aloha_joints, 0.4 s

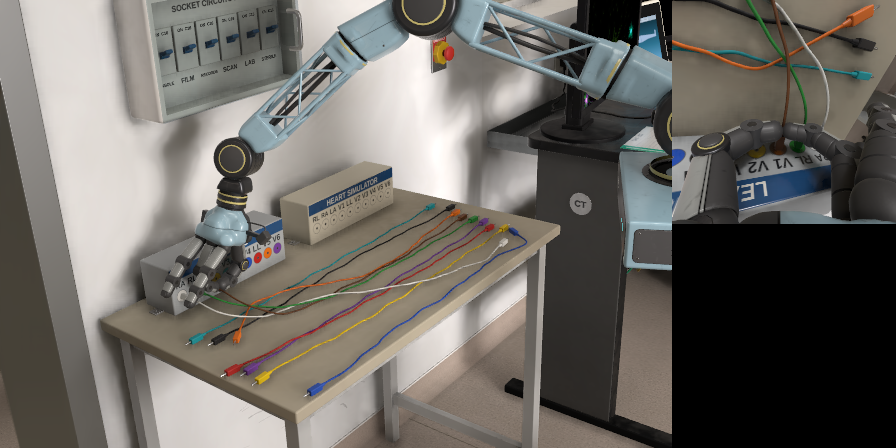R joints 7 64 17 70 -2 36 -71, 945 98 36, 20 23 -95, 28 92 28, 0, tips 0 -14 158, 30 112 167, 0 8 160, -30 112 166. Torso joints 569. Base. Camera 259 1490 799, 27 -88 -38, -96 -27 -6
[0.117, 1.112, 0.289, 1.223, -0.040, 0.624, -1.239, 0.00, 0.000, -0.014, 0.158, 0.030, 0.112, 0.167, 0.000, 0.008, 0.160, -0.030, 0.112, 0.166, 0.569, 0.000, 0.000, 0.000]

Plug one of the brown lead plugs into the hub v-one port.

[0.117, 1.082, 0.289, 1.254, -0.042, 0.622, -1.236, 0.09, 0.000, -0.021, 0.158, 0.030, 0.124, 0.157, 0.000, 0.017, 0.160, -0.030, 0.124, 0.157, 0.569, 0.000, 0.000, 0.000]
